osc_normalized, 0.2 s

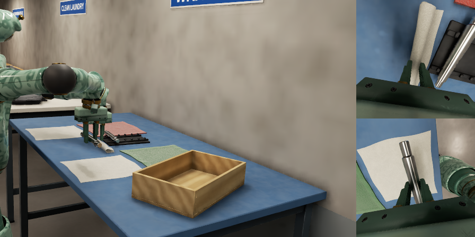R 397 -299 120, 0 0 -100, -100 -1 0, 23. L 549 4 36, 0 -1 -100, 100 -1 0, 19. Base. Camera -99 -1630 496, 54 82 -20, 84 -54 6

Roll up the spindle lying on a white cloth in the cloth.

[0.000, 0.000, 0.000, 0.000, 0.000, 0.000, 0.76, 0.043, 0.001, -0.004, 0.000, 0.000, 0.000, 0.66, 0.000, 0.000, 0.000]
